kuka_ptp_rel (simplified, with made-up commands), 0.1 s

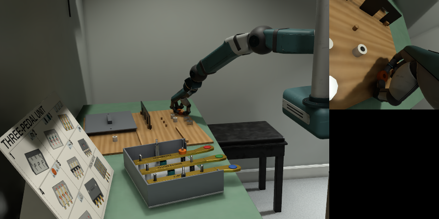R joints -34 81 40 21 -19, 703 443 786, 16 -13 -98, 65 76 0, 9, tips 17 29 107, 18 63 108, 6 43 69. Torso joints 640. Base. Camera -915 609 1261, 96 -5 -27, -7 -100 -4

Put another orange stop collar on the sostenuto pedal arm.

PTP_REL {A1 -0.04, A2 -1.21, A3 1.27, A4 -0.08, A5 0.03}
GRIP(0.0)
